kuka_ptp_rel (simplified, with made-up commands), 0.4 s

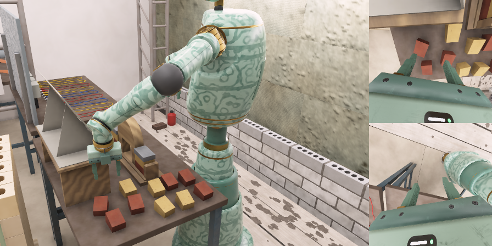R joints 45 72 -80 121 83 -81 2, 296 -332 181, -1 0 -100, -96 27 1, 59. L joints 59 79 -95 89 107 -58 -39, 344 495 159, 4 -12 -99, -88 -47 2, 68. Torso joints 473. Base. Camera -108 1388 800, 17 -90 -41, -98 -20 2

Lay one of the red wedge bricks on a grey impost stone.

R: PTP_REL {A1 0.02, A2 0.07, A3 0.01, A4 0.10, A5 0.01, A6 -0.02, A7 0.03}
L: PTP_REL {A1 -4.62, A2 -12.03, A3 -1.51, A4 -21.81, A5 11.28, A6 5.59, A7 -24.41}
